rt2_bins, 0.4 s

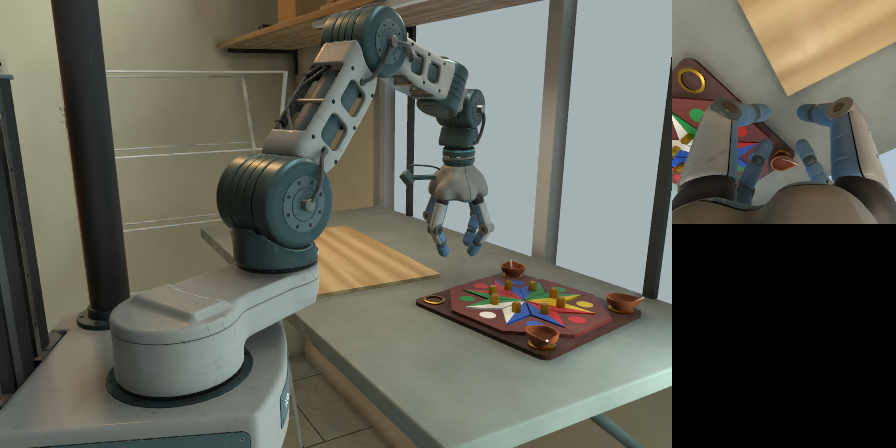R 518 435 76, 3 7 -100, 82 57 7, 55, tips 0 -37 157, 37 0 157, 0 37 158, -37 0 157. Base. Camera 175 -570 368, 10 97 -23, 99 -11 -2

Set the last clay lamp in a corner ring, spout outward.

0 68 186 128 134 128 135 167 128 128 128 128 128 128 128 128 128 128 128 128 128 128 128
